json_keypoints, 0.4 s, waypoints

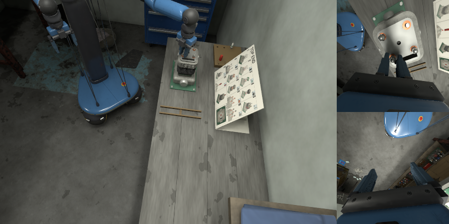R 218 -222 192, 10 0 -99, 0 100 0, 94. L 636 264 213, 0 0 -100, 98 19 0, 22. Base. Camera 1225 -406 1046, -35 37 -86, 63 78 8
{"right": {"points": [205.4, -221.8, 311.8, 217.7, -278.8, 192.4, 217.8, -164.8, 192.4]}, "left": {"points": [635.8, 263.8, 332.7, 656.2, 267.5, 212.6, 614.9, 259.7, 212.7]}, "base": [0.0, 0.0, 0.000]}

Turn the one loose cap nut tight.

{"right": {"points": [205.3, -222.0, 311.8, 217.5, -278.9, 192.3, 217.6, -164.9, 192.4]}, "left": {"points": [635.5, 263.9, 332.9, 644.5, 282.5, 212.9, 626.4, 244.6, 213.0]}}
